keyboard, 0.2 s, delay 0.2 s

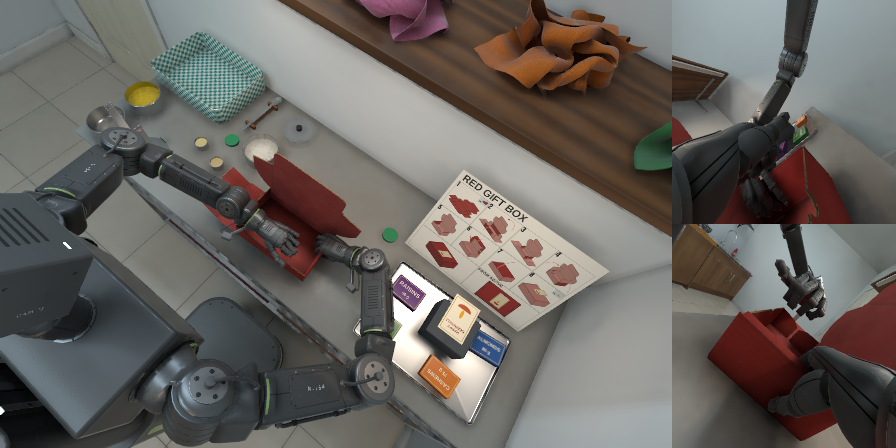R 35 937 318, -32 93 20, -79 -37 49, 8, tips 13 29 106, 21 50 107, 3 50 106, -10 63 101, -25 64 92. L -62 872 291, 43 86 -28, -73 51 45, 0, tips 54 -81 66, 19 -47 70, 4 -48 74, -10 -45 69, -25 -42 60. Base. Camera 967, 8 91 41, 100 -8 0

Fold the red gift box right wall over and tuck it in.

R> x8 L> d19 f3 s12 index 0 0 -1 middle 0 0 -1 ring 0 0 -1 little 0 0 -1
